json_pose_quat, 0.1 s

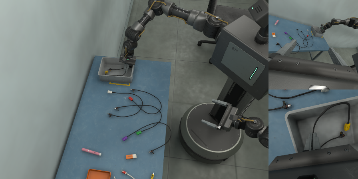R 494 -576 53, 35 13 -93, 70 -70 17, 3. L 421 75 321, 29 -91 -30, -91 -36 22, 110. Camera 1011 307 1342, -30 -46 -83, -80 59 -4
{"right": {"position": [0.494, -0.576, 0.053], "rotation": [0.011, 0.901, 0.390, 0.189], "gripper": 0.003}, "left": {"position": [0.421, 0.075, 0.321], "rotation": [0.402, 0.701, -0.397, 0.435], "gripper": 0.110}}

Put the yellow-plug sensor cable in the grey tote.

{"right": {"position": [0.494, -0.576, 0.052], "rotation": [0.011, 0.901, 0.390, 0.191], "gripper": 0.000}}
